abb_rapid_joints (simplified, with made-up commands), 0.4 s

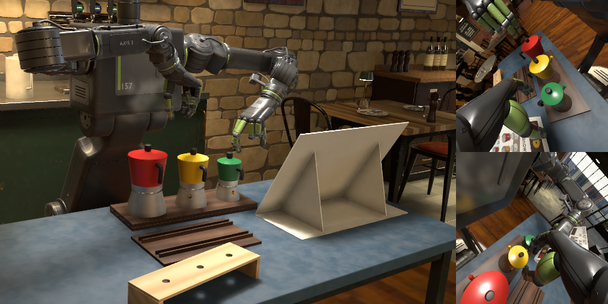R joints 98 31 -84 132 101 -56 1, 250 27 278, 0 1 -100, -18 98 1, 40, tips 15 19 124, 24 74 125, 7 74 125, -10 40 66, -21 39 59. L joints 52 81 -56 129 109 -64 -47, 308 232 182, 0 1 -100, -5 100 1, 85, tips 15 3 124, 23 -97 125, 6 -97 125, -10 -40 66, -21 -39 60. Torso joints 473. Base. Camera 1456 -806 567, -74 62 -26, 63 78 6
T_ROB_R: MoveAbsJ [98.1,31.2,-83.7,131.5,101.4,-55.8,1.0], v10, fine, tool0;
T_ROB_R: g_MoveTo 39.5;
T_ROB_R: Set_thumb [15.0,19.4,124.0];
T_ROB_R: Set_index [23.9,73.7,125.3];
T_ROB_R: Set_middle [6.5,74.2,125.4];
T_ROB_R: Set_ring [-9.8,40.0,65.8];
T_ROB_R: Set_little [-21.4,39.5,59.3];
T_ROB_L: MoveAbsJ [52.1,81.3,-56.2,128.9,109.0,-63.8,-47.0], v10, fine, tool0;
T_ROB_L: g_MoveTo 85.0;
T_ROB_L: Set_thumb [14.7,3.2,124.0];
T_ROB_L: Set_index [23.4,-96.7,125.2];
T_ROB_L: Set_middle [6.5,-96.9,125.5];
T_ROB_L: Set_ring [-10.2,-40.0,65.9];
T_ROB_L: Set_little [-21.2,-38.8,59.6];
Set_torso [472.8];
Set_base [0.0,0.0,0.0];

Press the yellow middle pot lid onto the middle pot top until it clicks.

T_ROB_R: MoveAbsJ [98.1,31.1,-83.7,131.5,101.3,-55.8,1.0], v10, fine, tool0;
T_ROB_R: g_MoveTo 39.3;
T_ROB_R: Set_thumb [15.1,19.1,124.0];
T_ROB_R: Set_index [23.9,74.2,125.3];
T_ROB_R: Set_middle [6.5,73.8,125.4];
T_ROB_R: Set_ring [-9.9,39.9,65.8];
T_ROB_R: Set_little [-21.2,39.5,58.9];
T_ROB_L: MoveAbsJ [48.8,77.7,-59.0,134.8,104.4,-63.1,-49.4], v150, fine, tool0;
T_ROB_L: Set_thumb [14.8,3.1,124.0];
T_ROB_L: Set_index [23.4,-96.9,125.2];
T_ROB_L: Set_middle [6.4,-97.1,125.5];
T_ROB_L: Set_ring [-10.2,-40.0,65.8];
T_ROB_L: Set_little [-20.9,-38.8,59.7];
